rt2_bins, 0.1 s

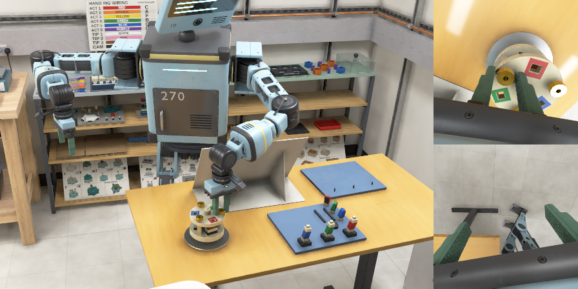R 304 -431 225, 0 -1 -100, -81 -58 1, 110. L 539 163 124, -1 0 -100, 56 -83 0, 31. Base. Camera 1931 187 1074, -89 -3 -45, -4 100 2

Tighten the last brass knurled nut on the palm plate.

0 128 128 128 128 128 128 0 128 128 128 128 128 172 182 128 128 128
